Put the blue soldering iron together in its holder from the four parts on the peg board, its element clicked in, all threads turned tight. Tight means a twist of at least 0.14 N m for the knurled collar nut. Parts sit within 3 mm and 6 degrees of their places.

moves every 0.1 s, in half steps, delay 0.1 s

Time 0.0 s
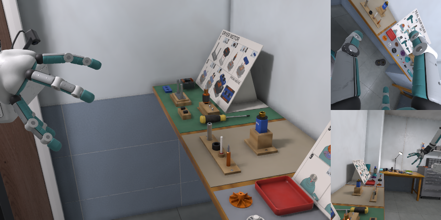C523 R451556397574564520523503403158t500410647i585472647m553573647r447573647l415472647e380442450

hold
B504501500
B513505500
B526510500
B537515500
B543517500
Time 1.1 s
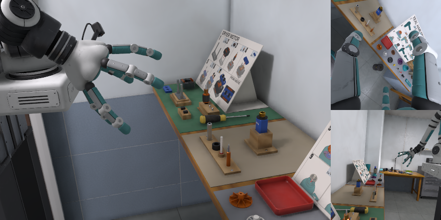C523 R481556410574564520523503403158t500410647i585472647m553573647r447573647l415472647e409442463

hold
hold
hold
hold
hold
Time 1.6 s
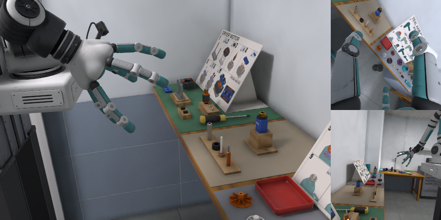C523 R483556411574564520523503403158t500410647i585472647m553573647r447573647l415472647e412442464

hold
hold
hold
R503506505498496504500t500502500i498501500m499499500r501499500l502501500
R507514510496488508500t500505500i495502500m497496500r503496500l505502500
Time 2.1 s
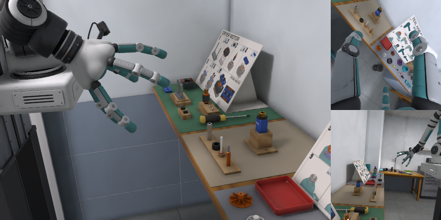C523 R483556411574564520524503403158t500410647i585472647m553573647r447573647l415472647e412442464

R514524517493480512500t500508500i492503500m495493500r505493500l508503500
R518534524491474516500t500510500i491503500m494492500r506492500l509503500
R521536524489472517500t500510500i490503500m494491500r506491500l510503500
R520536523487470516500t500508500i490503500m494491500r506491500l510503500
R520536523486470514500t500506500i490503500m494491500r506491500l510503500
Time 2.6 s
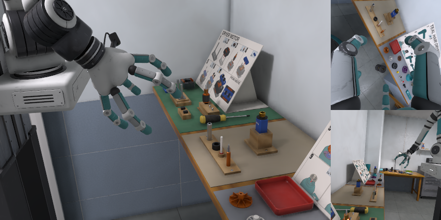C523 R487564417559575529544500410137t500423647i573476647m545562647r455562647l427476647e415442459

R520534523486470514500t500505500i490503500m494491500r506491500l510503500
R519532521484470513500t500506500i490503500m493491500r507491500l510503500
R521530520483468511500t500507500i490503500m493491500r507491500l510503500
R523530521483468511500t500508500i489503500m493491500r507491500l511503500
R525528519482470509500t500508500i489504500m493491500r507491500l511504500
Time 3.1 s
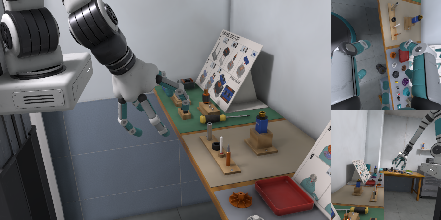C523 R493574423539586532569494428109t500433647i558481647m536549647r464549647l442481647e422444453

R525528519481470508500t500508500i489504500m493491500r507491500l511504500
R527528518483468507500t500509500i489504500m493491500r507491500l511504500
R528526520483468507500t500508500i489504500m493490500r507490500l511504500
R531524521483470504500t500509500i489504500m493490500r507490500l511504500
R533522524482470502500t500510500i488504500m493490500r507490500l512504500
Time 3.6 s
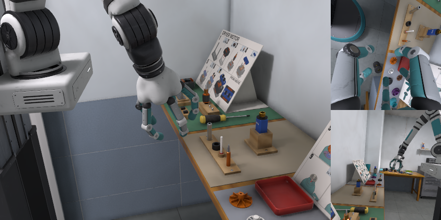C523 R499582428525593526587491451082t500444647i544486647m527537647r473537647l456486647e431446451

R534522526481468501500t500511500i493502500m496495500r504495500l511503500
R535522527483468499500t500512500i494502500m496495500r504495500l506502500
R538520528483468499500t500512499i496501499l504501499
R540520531484466498500
R539520534483466497500t500510497i484505494m491487494r509487494l515505494
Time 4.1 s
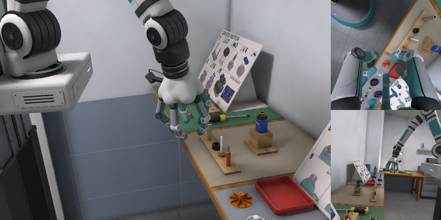C523 R511589436517597515598486485053t500463647i532490647m519527647r481527647l469490647e441448452

R539518537485468496500t500501500i499500500m500499499r500499499l501500500
R539516541485468496500t500502501m501501500r499501500
R542516544486468493500t500507498i493502497m495494497r505494497l507502497
R541516547486466493500t500501500i503499501m502503501r498503501l496499501
R539514551487466492500
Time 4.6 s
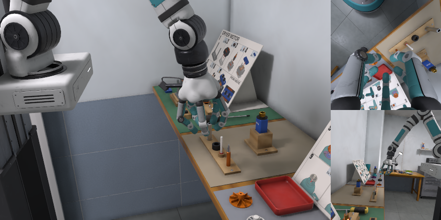C523 R521594445517598507597482516043t500468646i528491645m517523645r483523645l473491645e450452456

R539514555488468493500
R538514561490466492500t500499501
R538514564491466489500
R532512558492470491500
R526510550493476493500
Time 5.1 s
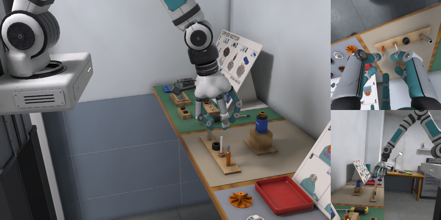C523 R533599461523597501585480549047t500468646i530490646m518526646r482526646l470490646e458456464

R514506536496484493500
R507502522498490497500
R503500508499494498500
hold
hold
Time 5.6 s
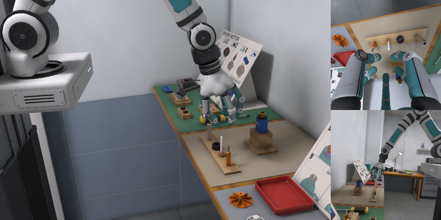C523 R538601471527596501576479562047t500468646i530490646m518526646r481526646l470490646e461458468

hold
R497498499
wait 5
R498496497
R497496495
hold
hold
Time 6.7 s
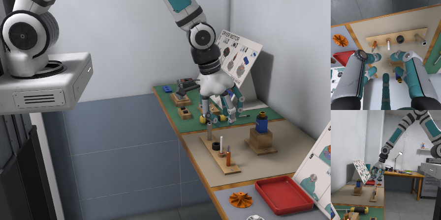C523 R538600470527596501576479562047t500468646i530490646m518526646r481526646l470490646e461457468

hold
R498506501501498504500t500503500i497501500m499498500r501498500l503501500
R497516502499496510500t500507500i494502500m497495500r503495500l506502500
R494530506498492518500t500510500i491503500m495492500r505492500l509503500
R496540508497488524500t500511500i489504500m493491500r507491500l511503500
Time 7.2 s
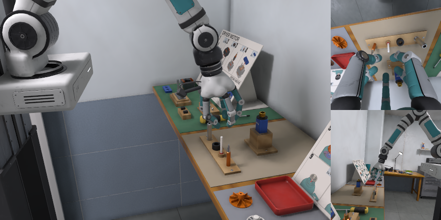C523 R537603471521598501575483564040t500473646i527491646m517523646r483523646l473491646e463459468

R497546507499486527500t500511500i489504500m493491500r507491500l511504500
R496546505499488524500t500511500i489504500m493491500r507491500l512504500
R496546501499492517500t500505500i495502500m494491500r506491500l508503500
R497546499t500505500i494502500m497496500r503496500
R497536499499500503500t500501499i498500499m499499499r501499499l502500499
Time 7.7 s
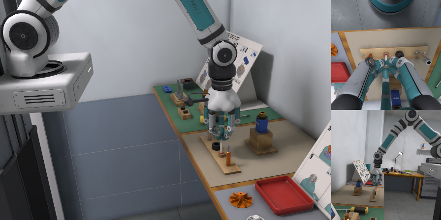C523 R536617473500600501570499571011t500487647i514496647m508511647r492511647l487496647e476470469

R497522499500500500500t500509495i487504493m493491493r507491493l512504493
R499510498500498500500t500502500i498501500m499498500r501498500l502501500
R498500497500496500500t500502499i496501498m498497498r502497498l504501498
Rt500511493i483505489m490486489r510486489l516505489
R499500498t500522484i470510474m482475475r518475475l530509474
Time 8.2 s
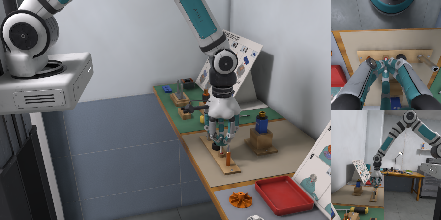C523 R536621473500600500569500572004t500490646i510497646m506508646r494508646l490497646e479474469

R499500498500502500500t500521484
R497498499500504500500t500520485i472509476m483477477r517477477l528509476
R497498499t500519486i473509477m483478478r516478478l527509477
hold
Rt500520486i472509476m483477477r517477477l528509476
hold
R499496498
R499486498
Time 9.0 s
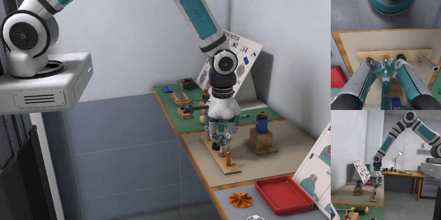C523 R536621473499600500570500571001t500492644i508497645m505507644r495507644l492497644e479474469

R499472498
R499454498502502499500t500519486m483478478r516477478l527509477
R502438499i473509477r516478478
R516422506500504500500
R535412513
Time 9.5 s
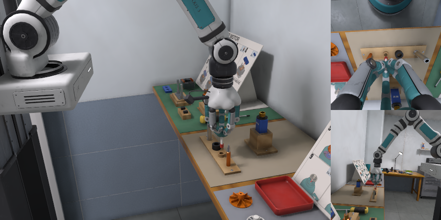C523 R536612473500600501571499571001t500492644i508497645m505507644r495507644l492497644e474468469

R556422523
R573438530
R583450534500502500500
R585460534
R579476532
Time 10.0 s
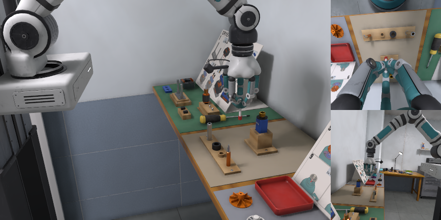C523 R553593480500600500572500569001t500492644i508497645m505507644r495507644l492497644e473467472

R567490528
R545498518
R527500508
R512498504
hold
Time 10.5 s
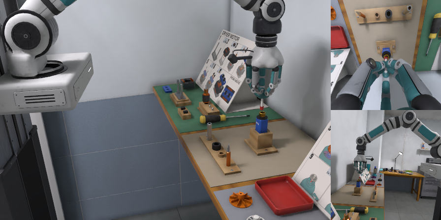C523 R570590487500600500573500569001t500492644i508497645m505507644r495507644l492497644e481477475

Rm483479479l526509478
hold
hold
R499504498499500503500
R499510498498500504500
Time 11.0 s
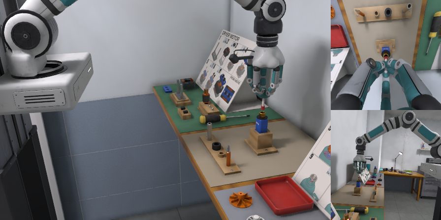C523 R570590487500600500573500569001t500492644i508497645m505507644r495507644l492497644e482477475

R499516498498500504500
R497518499
R497516499
R499512498
R498508497
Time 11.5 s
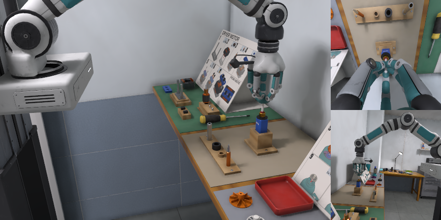C523 R570595487497600499573503569001t500492644i508497645m505507644r495507644l492497644e484481476

hold
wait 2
Rt500528476i463512461m477471463r522469463l536512462
Rt500531471i460513454m475468456r524467456l539513455
R497508499r524466455
R497516499l540514455
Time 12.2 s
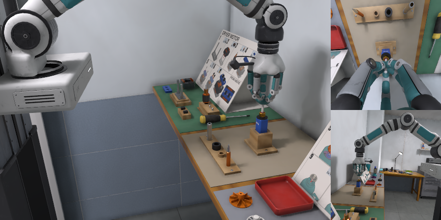C523 R570595487497600499573503569000t500492644i507498644m504507644r495507644l492497644e484481476

R496524498t500530472m476467457
R496532498
R495534496t500530473m477466455r525466454l540513454
hold
R496526498
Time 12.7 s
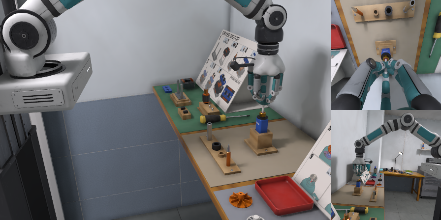C523 R571596487498600499573502569000t500493643i507498644m504507643r495507644l493498644e485482476

R496514498
R496504498
R496494498
R496490498
hold
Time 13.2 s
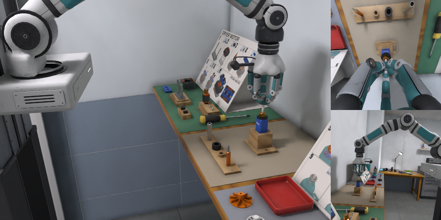C523 R571596487497600499573503569000t500493644i507498644m504507643r495507644l493498644e484482476

hold
hold
hold
hold
R496500498t500517488i476508480m486480481r515479480l524508480
R496502498t500499500i499500500m500499500r500499500l501500500
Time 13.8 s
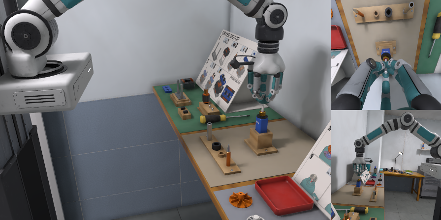C523 R570595487497600499573503569000t500493644i507498644m504507643r495507644l493498644e484481476

Ri501500500m500501500r500501500l499500500
hold
Rt500500499i500500499m500500499r500500499l500500499
R499500498i500500499m500500499r500500499
R499496498t500496499i504499499m502503499r497503499l496499499
R499484498t500489501i511496501m507509501r493509501l489496501
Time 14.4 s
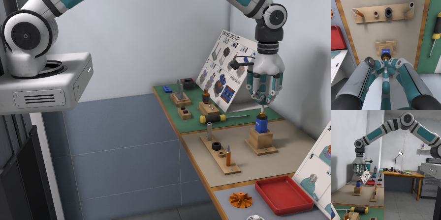C523 R570595487497600499573503569005t500490644i510497645m506509644r494509645l490497645e484481476

R496468498t500484502i516495502m510513502r490513502l484495502
R489446491501502494500t500485502i515495502m509512502r491512502l485495502
R477436479503502486500m506508502
R454458461502506482500t500496501
R436494444503510479500r499502501
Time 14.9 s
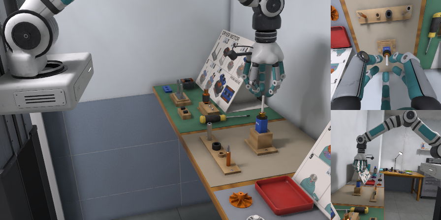C523 R568585485502600500573498568038t500472646i526492646m516522646r484522646l474492646e478473474

R432522437503510479500l500500501
R433536439503510479500
R435544442502510477500
R437548446500510478500
R438552447500510478500
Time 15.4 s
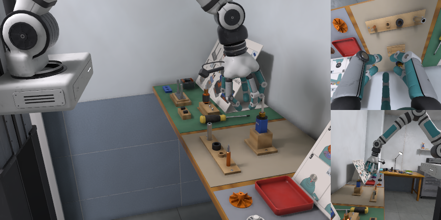C523 R551591470523597501577481561042t500471647i528491646m517523646r483524647l472491647e463459467

R443554451500510478500
R457554464498508479500
R473554477497506485500
R487540487499504491500
R496524493
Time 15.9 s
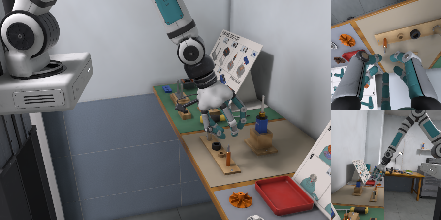C523 R539606459541591498577467555042t500471647i528491646m517523646r483524647l473491647e464460463

R498510497
hold
hold
hold
hold
R499508498t500503500i497501500m498497500r502497500l504501500
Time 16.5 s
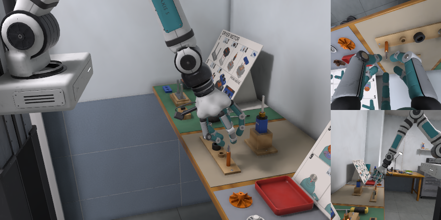C523 R539610458542591497577466554042t500471647i528491646m517523646r483524647l473491647e467462463

R497522499t500507500i494502500m496495500r504494500l507502500
R498538501t500510500i491503500m494492500r506491500l510503500
R498548501t500511500i489503500m494491500r507490499l511504499
R497548499t500511500i489503500m493490500r508490499l511504499
R499540498502498499500t500505500i490503500m497495500r504495500l506502500
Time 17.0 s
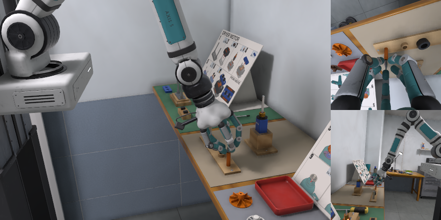C523 R539619459542591497577466554021t500482647i519494647m511516647r489515647l483494647e473467463

R499528498t500505500i495502500m497495500r503496500l505502500
R497518499500500500500t500502499i498501499m498497499r501498499l502501499
Rt500505497i495501496m496494496r504494496l506502496
R499502498t500507495i490503493m493491493r507491493l511503493
Rt500505497i492502495m495493495r505493495l508502495
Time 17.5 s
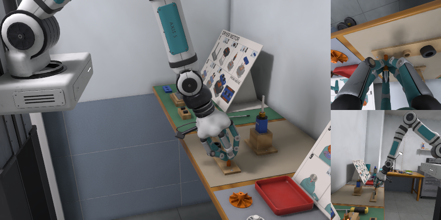C523 R539625459542591498576466555010t500488646i513496646m508510647r492511647l488497647e478472462

Ri494502497m496495496
Ri494501497
hold
R499496498
R499488498
R499474498
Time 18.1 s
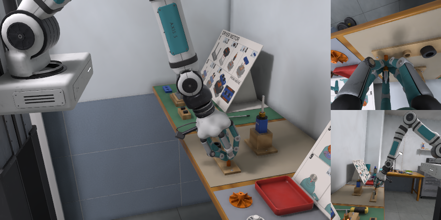C523 R539625459542591498577466555008t500488646i512497645m507509646r493510646l489496646e478472462

R497458499500500500500
R499446498501500502500
R500434500501500504500
R500422500499500506500
R507416507500498507500i493500497m495495497r504496497
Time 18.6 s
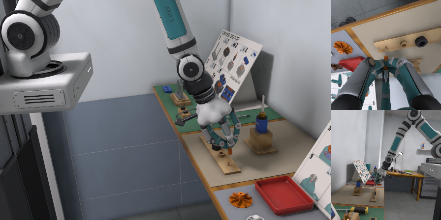C523 R539613459541591498577467554008t500488646i512497645m507509646r493510645l489496646e469464463

R518412517500496507500
R534418530502492506500t500507497i491501496m494494496r505494496l508502496
R548430543500490507500t500507496i490502494m493493494r506493495l509502494
R558440550500490507500t500508496m493492494r506492495l510503494
R562446553500490507500
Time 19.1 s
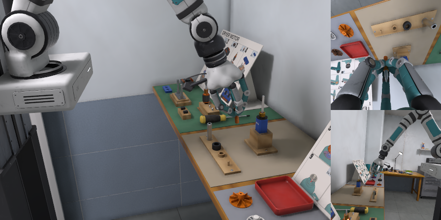C523 R546591466535594500576472559007t500488646i511496646m507509646r493510645l489496646e457455466

R560452554500488507500t500505497i494500496m495496496r504496497l506502496
R561458555500488507500m495496497l506502497
R560470554502490506500
R554486548501492504500
R539496534501494502500
